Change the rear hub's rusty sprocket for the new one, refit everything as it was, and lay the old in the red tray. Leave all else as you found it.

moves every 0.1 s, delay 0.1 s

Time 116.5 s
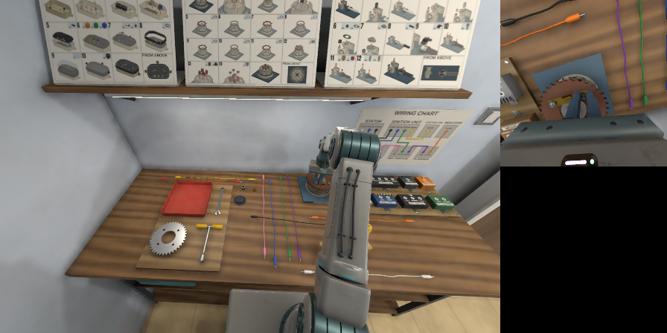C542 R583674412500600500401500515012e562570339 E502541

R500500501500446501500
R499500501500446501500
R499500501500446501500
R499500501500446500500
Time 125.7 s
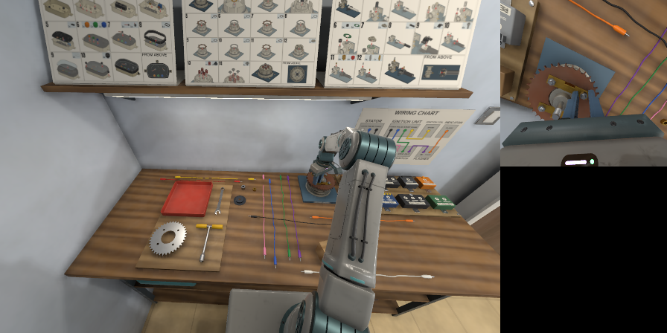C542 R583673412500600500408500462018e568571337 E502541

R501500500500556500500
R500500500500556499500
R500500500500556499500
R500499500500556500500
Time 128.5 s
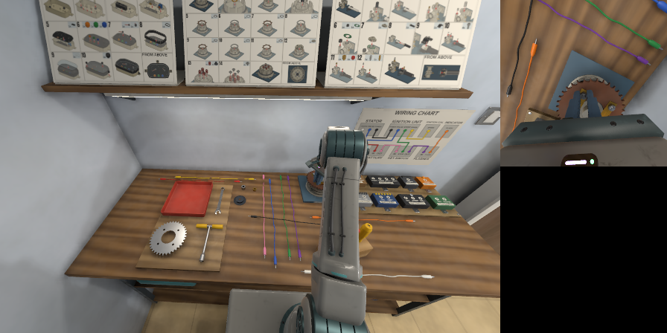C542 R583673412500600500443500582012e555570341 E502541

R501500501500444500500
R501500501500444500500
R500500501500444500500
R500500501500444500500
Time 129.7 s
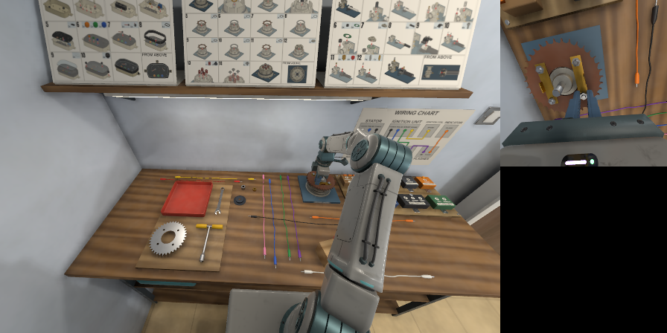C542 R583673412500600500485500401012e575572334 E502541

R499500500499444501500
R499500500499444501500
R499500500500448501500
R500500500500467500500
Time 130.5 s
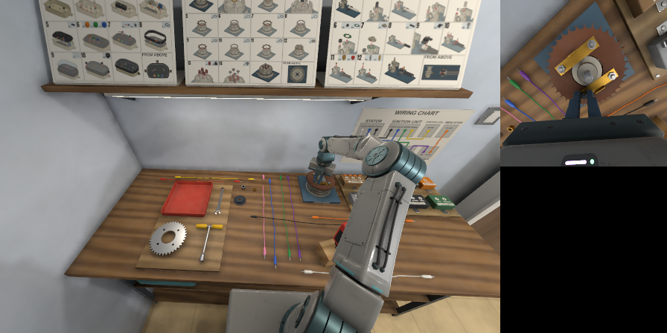C542 R583673412500600500583500444012e584576332 E502541

R500500500500506500506
R499500500500516500500
R499500500500527500500
R500500500500540500500
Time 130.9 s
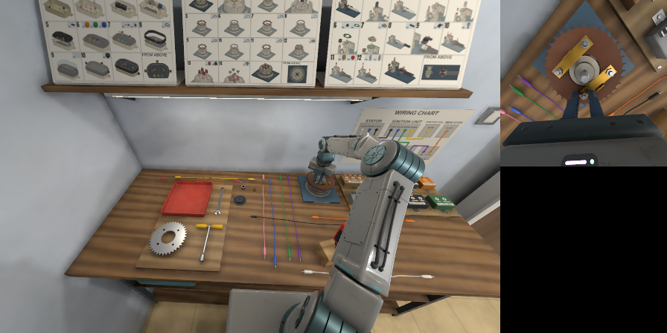C542 R583673412500600500572500431018e583575332 E502541

R501500500501551500500
R500500500501555500500
R500500499500556500500
R500500500500556500500
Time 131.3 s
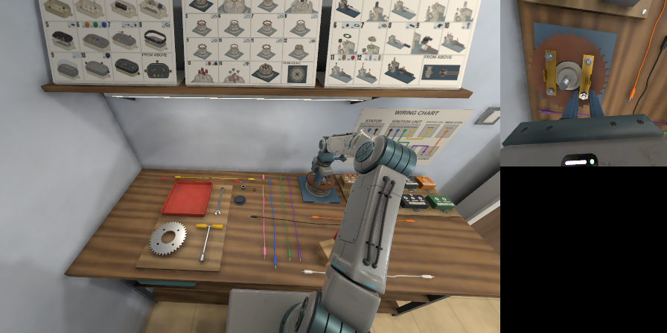C542 R583673412500600500517500401018e578573334 E502541

R500500500500556499500
R500499500500556500500
R500499500500555500500
R500500500500555500500
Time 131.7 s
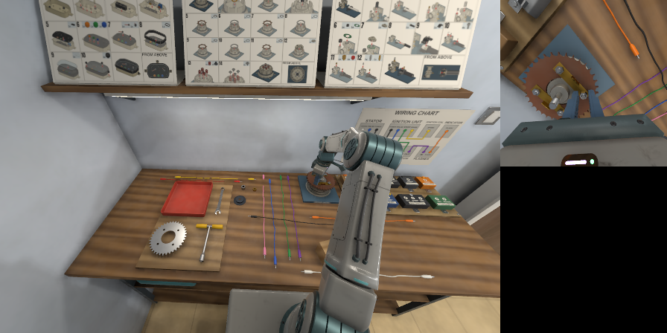C542 R583673412500600500431500428018e571571336 E502541

R500500500500556500500
R500500500500556500500
R500500500500556500500
R500500500500556500500
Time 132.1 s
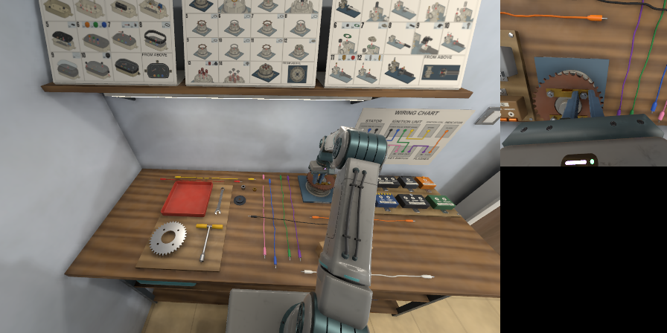C542 R583673412500600500400500502018e564570338 E502541

R500500500500556500500
R500500500500556500500
R500500500500555500500
R500500500500555500500
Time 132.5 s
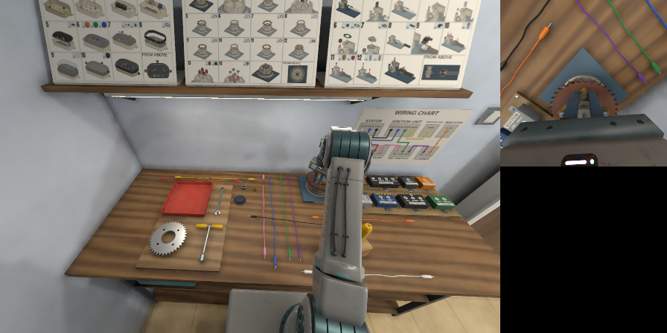C542 R583673412500600500427500568018e557570340 E502541

R500500499500556500500
R500500500500556500500
R500500500500556500500
R500500500500556499500
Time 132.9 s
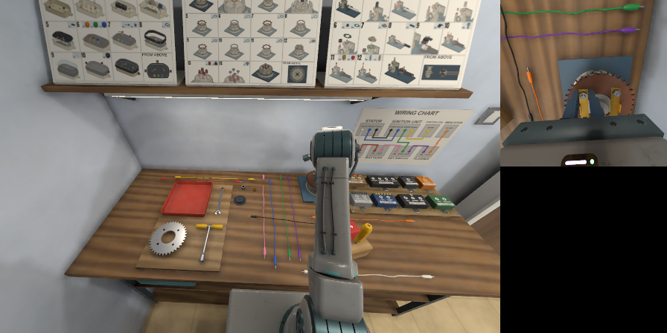C542 R583673412500600500511500599018e551571342 E502541

R500500500500554499500
R500500500500546500500
R500500500500538500500
R501500500500530500500
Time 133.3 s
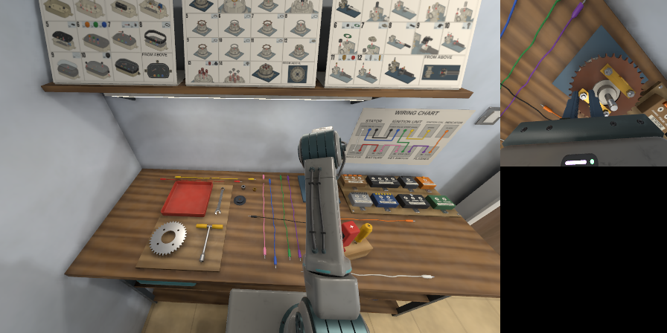C542 R583673412500600500570500571018e544574344 E502541

R500500500500522500482
hold
R500500500500498500500
R500500500500484500500
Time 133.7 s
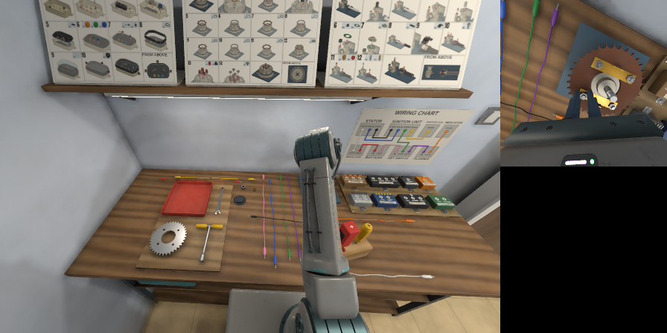C542 R583673412500600500589500545012e542575345 E502541

R500500500500472500500
R501500500500460500500
R501500500500450500500
R501500500500445500500
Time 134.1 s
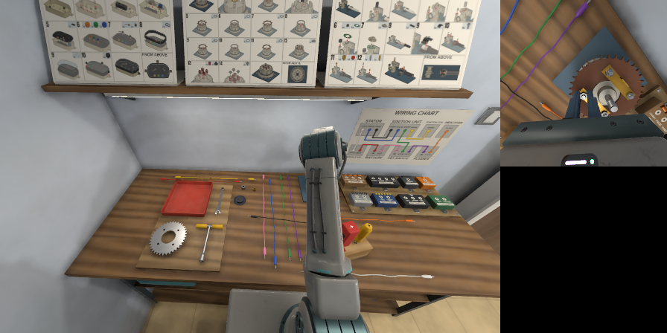C542 R583673412500600500559500581012e545574344 E502541

R501500500500444500500
R501500500500444501500
R500500500500444501500
R500500500500444500500
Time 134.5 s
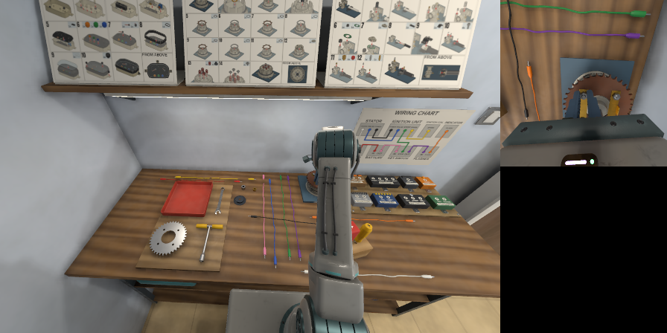C542 R583673412500600500490500600012e551571342 E502541

R500500500500445500500
R501500501500445500500
R501500501500444500500
R501500501500444500500
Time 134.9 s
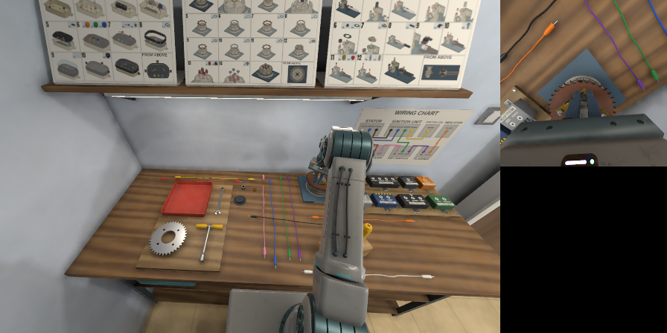C542 R583673412500600500420500561012e558570340 E502541

R500500501500444500500
R500500500500444500500
R500500500500444500500
R500500500500444500500
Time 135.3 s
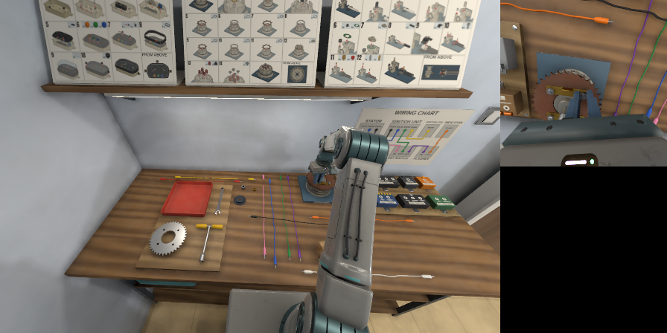C542 R583673412500600500404500472012e565570337 E502541

R500500500499445501500
R500500500499445500500
R500500500500444500500e519504494
R500500500500444501500
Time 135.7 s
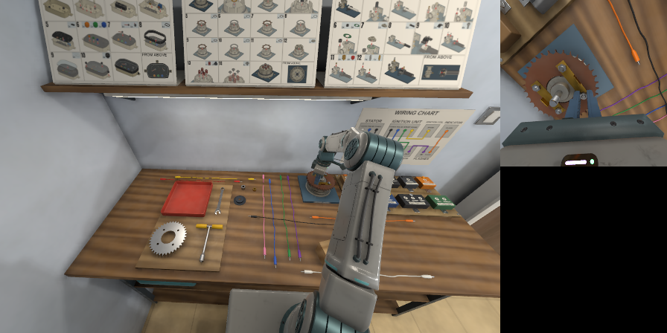C542 R583673411500600500446500416012e571571336 E502541

R500500500500444501500
R500500500500444500500
R500500500500444500500
R500500500500445500500
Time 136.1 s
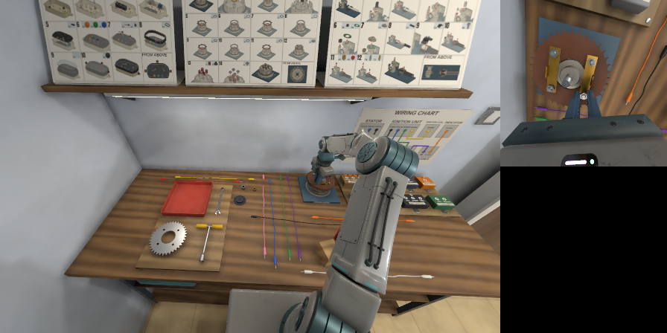C542 R583673412500600500536500407012e579573333 E502541

R500500500500449501500
R500500500500467501500
R500500500500487500500
hold
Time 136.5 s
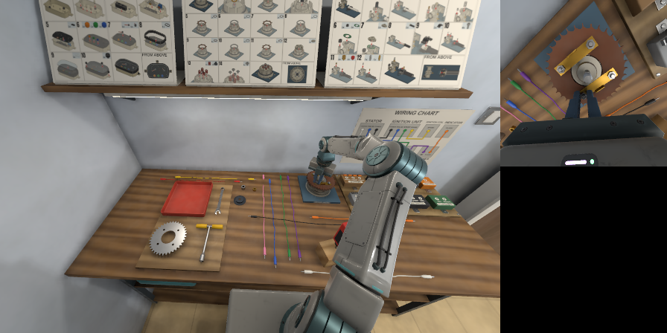C542 R583673412500600500582500442012e584576332 E502541

hold
R500500500500503500510
R500500500500507500506
R500500500500516500500
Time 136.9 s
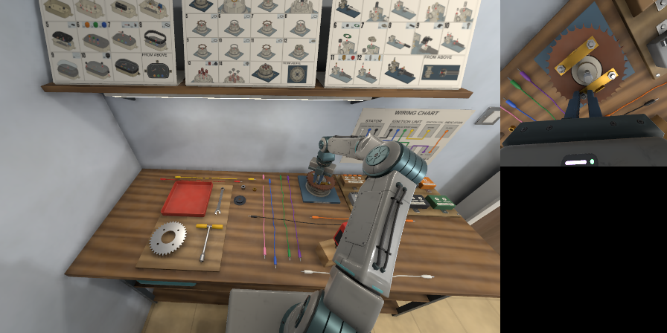C542 R583673412500600500581500442022e584576332 E502541

R499500500500527500500
R499500500500540500500
R500500500500550500500
R500500500500555500500
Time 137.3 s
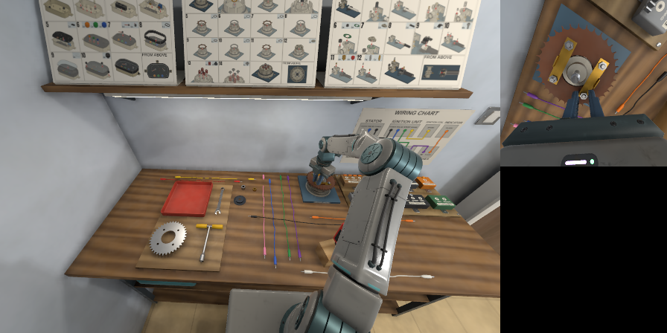C542 R583673412500600500546500411018e581574333 E502541

R500499500500556499500
R500499500500556499500
R500500500500556500500
R500500500500556500500
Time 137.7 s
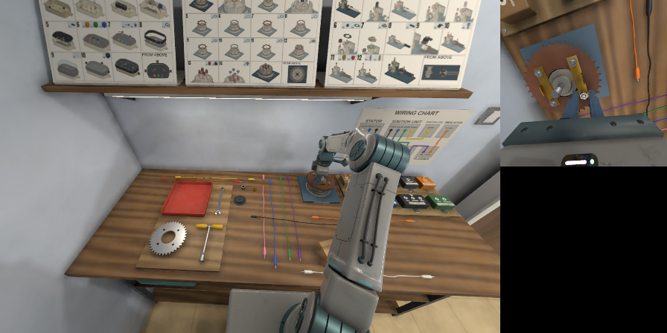C542 R583673412500600500466500406018e575572335 E502541

R500500500500556500500
R500500500500556500500
R500500500500556500500
R500500500500555499500
